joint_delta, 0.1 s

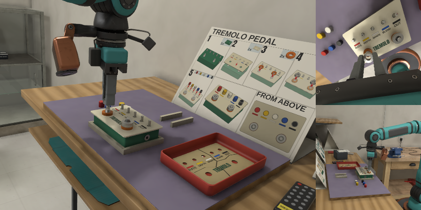R joints -19 -4 105 0 79 -152, 587 185 100, 0 0 -100, -15 -99 0, 22. Camera 354 -377 312, 52 78 -34, 85 -52 11

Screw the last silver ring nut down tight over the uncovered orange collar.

R499500502500498502478
